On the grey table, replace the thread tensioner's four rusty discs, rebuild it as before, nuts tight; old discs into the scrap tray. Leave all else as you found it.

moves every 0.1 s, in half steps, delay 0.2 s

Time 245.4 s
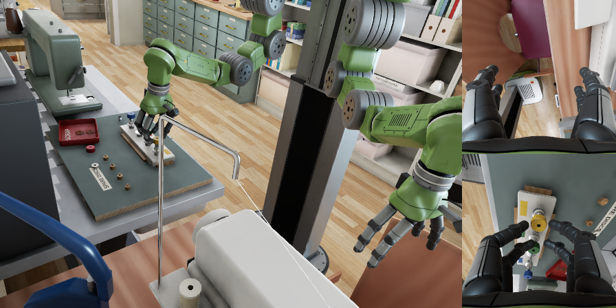C531 R456631482489599509442500418030t518477646i518523647m482517645r482483645e515588531 L593612366500600500407500462126t518574647i518426647m482426647r482574647e592575438

R500498487500386500500m500502500r500498500
R504498487499388502500
R508500488500388500500
R511500491500386500500
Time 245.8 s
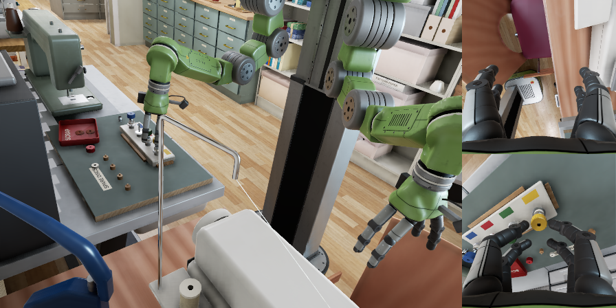C531 R456630478487599495535500406030t518477647i518523647m482522647r482478646e517587534 L593612366500600500407500462126t518574647i518426647m482426647r482574647e592575438

R513498494500386500500e497498501
R513498498500386500500e492502498
R515498500500386500500e490496497
R516500503500386500500e489494494
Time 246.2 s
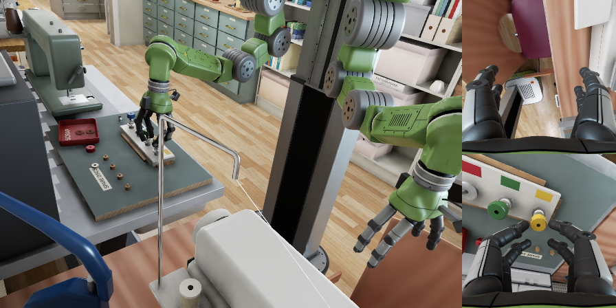C531 R458630476494599488589500455030t518477647i518523647m482523647r482478646e517586534 L593612366500600500407500462126t518574647i518426647m482426647r482574647e592575438

R515500505500386500500
R514500509500386500500e489492490
R513498511500386500500e487494489
R510498514500386500500
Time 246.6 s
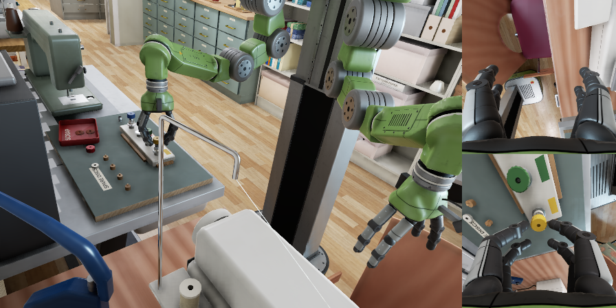C531 R462630476507599488587500549030t518477647i518523647m482523647r482478646e514584533 L593612366500600500407500462126t518574647i518426647m482426647r482574647e592575438

R506498514500386500500e489484490
R505500516500386500500e491492489
R501498517500386500500
R499500516500386500500e496494492 Le499494502
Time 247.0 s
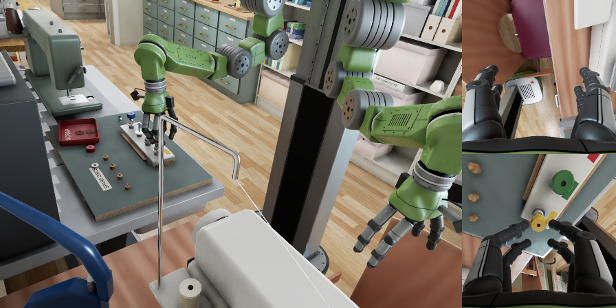C531 R464630478513599496530500595030t518477647i518523647m482523647r482478646e512581531 L593612366500600500407500462126t518574647i518426647m482426647r482574647e592575438

R497504516500386500500e498500493 Le499496502
R494504513500396500500e499500496
R493504510500414500500
R496504507500444500500
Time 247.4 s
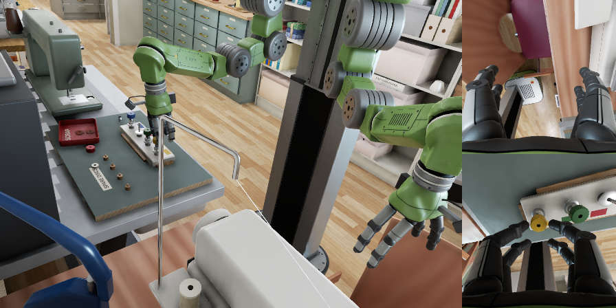C531 R463631482511599509439500580030t518477647i518523647m482523647r482478646e512580529 L593612366500600500407500462126t518574647i518426647m482426647r482574647e592574438

R498500506500476500500
hold
hold
hold
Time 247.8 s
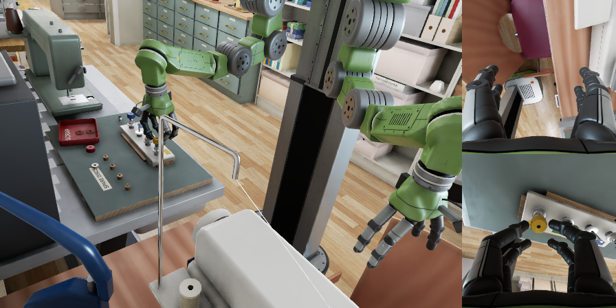C531 R462631483507599512416500554030t518477647i518523647m482523647r482478646e512579529 L593612366500600500407500462126t518574647i518426647m482426647r482574647e592574438

R502500501498504499500t500505500i500494500m500495500r500504500
R502500501498510499500
R502498501500522500500t500501500i500498499m500498500r500501500
R504498499500536500500t500510496i500485494m500486495r500514495
